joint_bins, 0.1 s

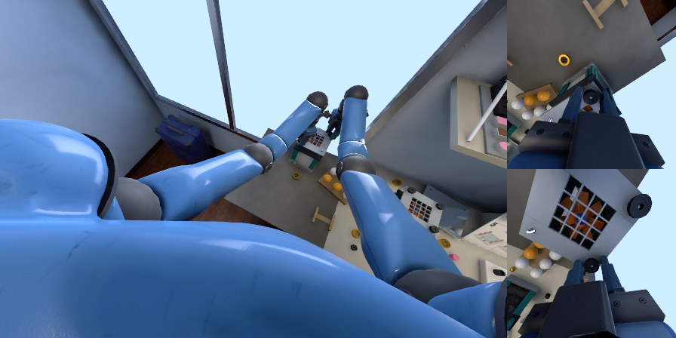R joints -1 49 49 0 -98 -116, 701 -205 207, 1 0 -100, 89 46 1, 35. L joints -27 49 49 0 -99 145, 627 -68 206, 0 1 -100, 89 46 0, 35. Torso joints 766. Base. Camera 91 17 871, 43 12 -89, 28 -96 0

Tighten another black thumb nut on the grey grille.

128 128 128 128 128 128 50 128 128 128 128 128 128 51 128 128 128 128
